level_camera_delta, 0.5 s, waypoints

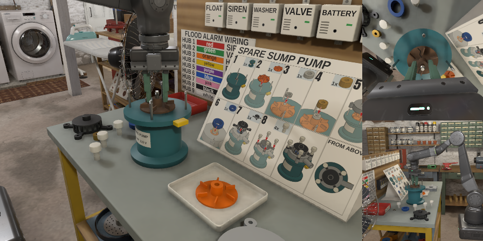R -62 233 669, 0 100 0, 100 0 1, 30. Base. Camera 396, 0 41 91, 100 1 0

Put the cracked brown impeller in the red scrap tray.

R500473500500500500471 B500500500
